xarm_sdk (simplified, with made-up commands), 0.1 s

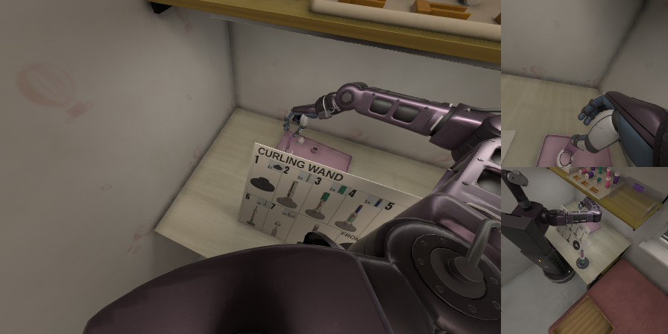R 477 -235 921, -15 31 -94, 90 44 0, 24, tips 13 21 105, 20 58 105, 5 58 105, -8 34 55, -18 33 50. Base. Camera 116 -17 1360, 49 -10 -87, -20 -98 0
arm.set_servo_cartesian([476.8, -235.3, 920.7, -179.9, -20.2, 116.3])
arm.set_gripper_position(252)
arm.move_thumb(13.0, 21.2, 105.0)
arm.move_index(19.9, 57.8, 105.0)
arm.move_middle(5.3, 57.6, 104.8)
arm.move_ring(-8.2, 33.7, 55.3)
arm.move_little(-17.5, 32.6, 49.6)
base.move(0.0, 0.0, 0.0)

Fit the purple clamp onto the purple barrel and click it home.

arm.set_servo_cartesian([476.2, -237.1, 916.2, -179.9, -20.2, 115.7])
arm.set_gripper_position(159)
arm.move_thumb(13.0, 26.2, 104.0)
arm.move_index(20.0, 53.8, 105.0)
arm.move_middle(5.3, 53.6, 104.7)
arm.move_ring(-8.2, 33.8, 55.0)
arm.move_little(-17.3, 32.6, 49.6)
